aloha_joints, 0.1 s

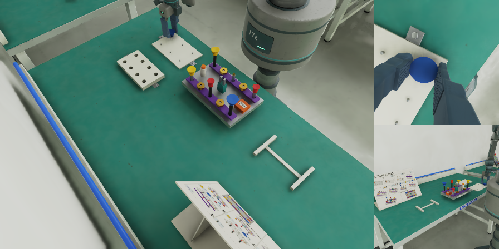R joints 45 48 116 0 16 -147, 367 -337 853, 0 0 -100, -98 -20 0, 38. Torso joints 281. Base. Camera 941 549 1652, -31 -45 -84, -79 61 -3
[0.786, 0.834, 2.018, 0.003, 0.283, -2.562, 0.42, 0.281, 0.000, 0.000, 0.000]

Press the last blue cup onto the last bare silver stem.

[0.779, 0.776, 2.043, 0.003, 0.317, -2.537, 0.00, 0.281, 0.000, 0.000, 0.000]
